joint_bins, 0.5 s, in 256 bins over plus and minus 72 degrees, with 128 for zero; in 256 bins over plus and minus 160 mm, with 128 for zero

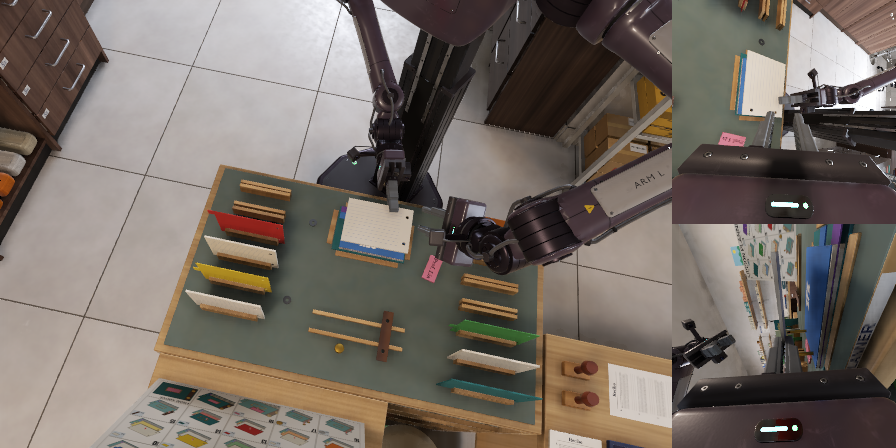R joints -16 5 -57 76 17 30 -93, 311 169 70, 75 66 0, 0 0 -100, 3. L joints 93 80 -115 109 -59 34 68, 356 257 208, -18 -64 -75, -74 -42 53, 26. Torso joints 906. Base. Camera 770 323 988, -34 -22 -91, -65 76 6

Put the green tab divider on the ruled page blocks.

129 126 129 123 128 131 129 0 129 138 129 126 123 122 111 61 128 128 128 128
